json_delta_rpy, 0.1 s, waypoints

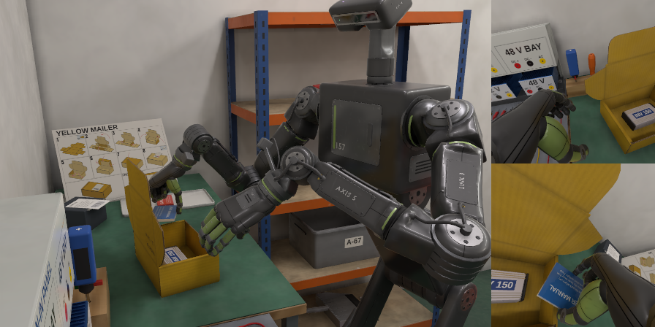R 484 -332 115, -1 -1 -100, 86 -51 0, 45, tips 15 7 125, 15 87 126, 6 45 62, -10 43 56, -22 41 51. L 490 28 173, 6 -47 -88, -100 3 -8, 63, tips 14 -8 124, 21 -86 125, 4 -86 125, -13 -87 121, -27 -89 109. Base. Camera 877 761 556, -50 -82 -27, -85 52 -3

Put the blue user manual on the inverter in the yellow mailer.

{"right": {"position": {"x": 11.9, "y": 64.2, "z": 0.0}, "rotation": {"roll": 0.3, "pitch": -0.1, "yaw": 17.1}, "grip": 0.31, "thumb": {"thumb_x": 0.6, "thumb_y": 8.0, "thumb_z": 0.1}, "index": {"index_x": 0.8, "index_y": -7.8, "index_z": 0.2}, "middle": {"middle_x": 0.0, "middle_y": -0.7, "middle_z": 0.9}, "ring": {"ring_x": -0.3, "ring_y": -0.6, "ring_z": 0.0}, "little": {"little_x": 0.6, "little_y": -0.5, "little_z": 0.4}}, "left": {"position": {"x": 0.2, "y": -0.1, "z": -0.2}, "rotation": {"roll": 0.3, "pitch": 0.0, "yaw": -0.9}, "thumb": {"thumb_x": 0.1, "thumb_y": -0.6, "thumb_z": 0.0}, "index": {"index_x": -0.1, "index_y": 0.2, "index_z": -0.1}, "middle": {"middle_x": 0.0, "middle_y": 0.6, "middle_z": 0.1}, "ring": {"ring_x": 0.0, "ring_y": 0.7, "ring_z": 0.0}, "little": {"little_x": 0.1, "little_y": 0.4, "little_z": 0.0}}, "base": {"forward": -0.2, "left": 0.2, "turn_left": 0.0}}
